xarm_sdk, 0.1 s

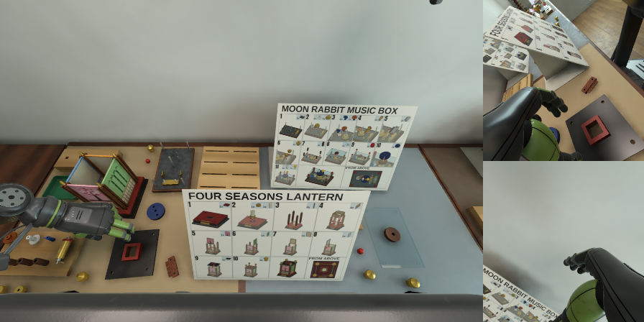R 530 -289 571, -1 0 -100, 100 0 -1, 96, tips 15 -12 123, 21 106 124, 4 106 125, -13 107 122, -28 104 102. L 246 343 116, 0 -3 -100, -7 100 -2, 64, tips 15 -7 124, 24 -86 125, 6 -86 125, -10 -40 66, -21 -39 60. Base. Head 0 55. Camera 94 1 683, 57 0 -82, 0 -100 0
right.set_servo_cartesian([530.0, -289.0, 571.5, -179.7, 0.1, 90.1])
right.set_gripper_position(850)
right.move_thumb(15.0, -12.1, 123.1)
right.move_index(21.1, 105.7, 124.2)
right.move_middle(4.0, 106.4, 125.3)
right.move_ring(-12.5, 106.7, 121.6)
right.move_little(-28.1, 104.4, 102.2)
left.set_servo_cartesian([246.3, 342.7, 115.5, -178.6, -0.3, -176.2])
left.set_gripper_position(566)
left.move_thumb(15.0, -7.3, 124.1)
left.move_index(23.7, -86.0, 125.2)
left.move_middle(6.4, -86.4, 125.3)
left.move_ring(-10.2, -40.2, 65.9)
left.move_little(-21.3, -39.1, 59.6)
base.move(0.0, 0.0, 0.0)
head.move(0.1, 55.0)

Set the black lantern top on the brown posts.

right.set_servo_cartesian([529.9, -289.0, 571.3, -179.7, 0.0, 90.1])
right.move_thumb(14.9, -12.0, 123.1)
right.move_index(21.1, 105.6, 124.3)
right.move_middle(3.9, 106.3, 125.3)
right.move_ring(-12.6, 106.7, 121.6)
left.set_servo_cartesian([231.2, 330.4, 83.5, -179.5, -0.3, -175.7])
left.set_gripper_position(569)
left.move_thumb(14.6, -6.9, 123.9)
left.move_index(23.7, -86.2, 125.2)
left.move_middle(6.3, -86.0, 125.1)
left.move_ring(-10.2, -40.2, 66.1)
left.move_little(-20.9, -39.1, 59.6)
base.move(-0.1, -0.2, 0.0)
head.move(-0.1, 54.9)
